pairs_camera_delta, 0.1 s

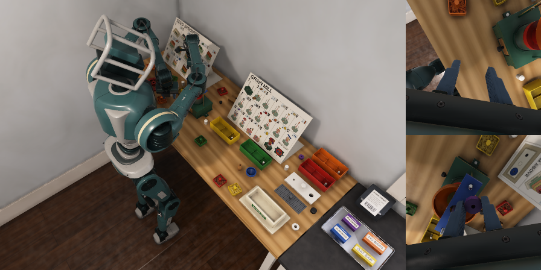R -54 -347 1698, 0 61 79, 11 -79 60, 27. L -180 -207 1635, 0 33 94, 100 -1 0, 43. Base. Camera 1371, 0 -61 -79

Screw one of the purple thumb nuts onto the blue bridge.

R: position x=-12 y=+0 z=+2 rotation rx=+0.0 ry=+0.0 rz=+0.1 grip=-26 | L: position x=+0 y=+0 z=+0 | base forward=+0 left=+0 turn_left=+0.0
